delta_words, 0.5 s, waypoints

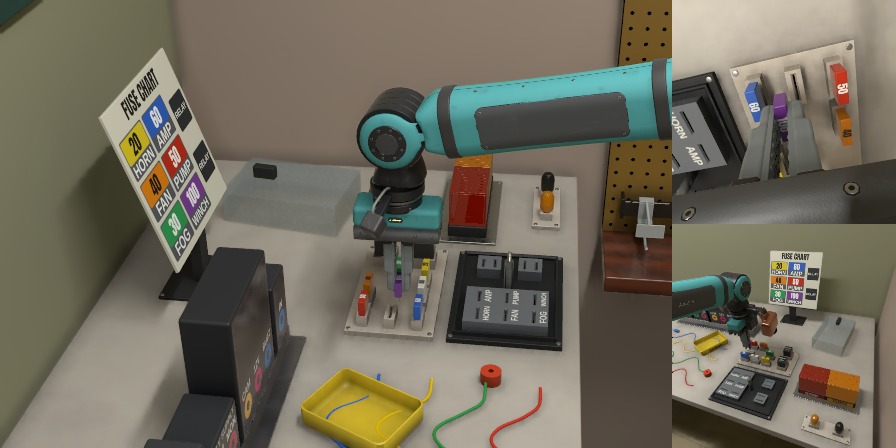R 50 787 1180, 0 100 0, -98 0 19, 8. Base. Camera 864, -2 51 86, 100 4 0

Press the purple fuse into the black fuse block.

R right 161 up 15 away 15 close 8 B500500500
